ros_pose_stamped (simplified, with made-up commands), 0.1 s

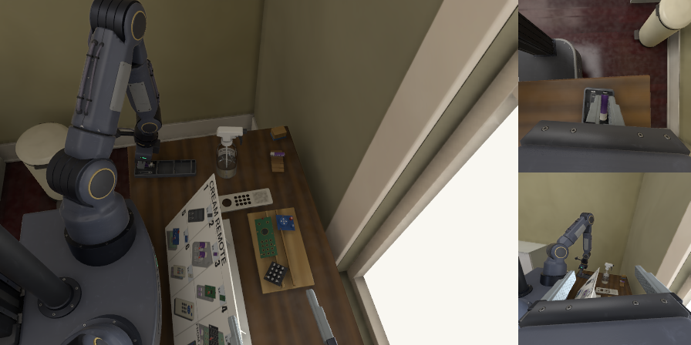R 378 -191 486, -5 99 -10, 97 7 22, 110. L 144 446 30, -25 3 -97, 13 99 0, 13. Base. Camera 284 -318 1069, 18 53 -83, 97 -22 7
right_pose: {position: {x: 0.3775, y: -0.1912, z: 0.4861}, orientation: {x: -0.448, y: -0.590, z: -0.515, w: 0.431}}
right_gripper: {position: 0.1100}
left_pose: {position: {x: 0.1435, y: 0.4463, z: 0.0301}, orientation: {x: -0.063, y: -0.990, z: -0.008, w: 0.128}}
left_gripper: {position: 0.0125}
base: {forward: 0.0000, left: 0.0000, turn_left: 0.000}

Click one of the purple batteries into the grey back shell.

right_pose: {position: {x: 0.3776, y: -0.1912, z: 0.4861}, orientation: {x: -0.447, y: -0.590, z: -0.515, w: 0.431}}
left_pose: {position: {x: 0.1434, y: 0.4460, z: 0.0296}, orientation: {x: -0.063, y: -0.990, z: -0.008, w: 0.128}}
left_gripper: {position: 0.0275}
base: {forward: -0.0001, left: 0.0001, turn_left: 0.000}
